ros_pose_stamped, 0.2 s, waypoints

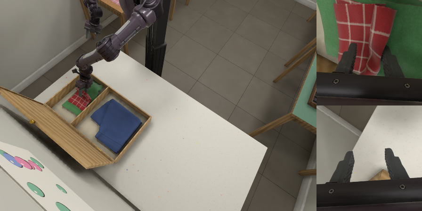R 357 -176 176, 41 0 -91, -80 49 -35, 50. L 573 176 58, 44 23 -87, -77 -40 -49, 40. Base. Camera 477 921 1208, -27 -33 -90, -88 48 9
right_pose: {position: {x: 0.3567, y: -0.1755, z: 0.1761}, orientation: {x: -0.497, y: 0.843, z: -0.103, w: 0.180}}
right_gripper: {position: 0.0499}
left_pose: {position: {x: 0.5730, y: 0.1762, z: 0.0577}, orientation: {x: -0.827, y: 0.501, z: -0.132, w: 0.218}}
left_gripper: {position: 0.0399}
base: {forward: 0.0000, left: 0.0000, turn_left: 0.000}

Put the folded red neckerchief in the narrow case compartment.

right_pose: {position: {x: 0.3567, y: -0.1755, z: 0.1761}, orientation: {x: -0.497, y: 0.843, z: -0.104, w: 0.179}}
left_pose: {position: {x: 0.5680, y: 0.1740, z: 0.0628}, orientation: {x: -0.828, y: 0.501, z: -0.132, w: 0.216}}
left_gripper: {position: 0.0535}
base: {forward: -0.0001, left: -0.0002, turn_left: 0.000}
